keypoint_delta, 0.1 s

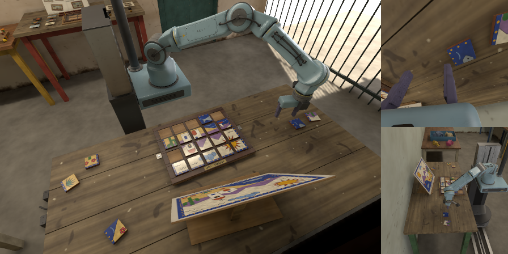R 412 589 585, -1 100 -1, 100 1 5, 62. Base. Camera 656, -3 75 66, 100 4 0

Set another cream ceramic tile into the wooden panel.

R539506505502500487498500514
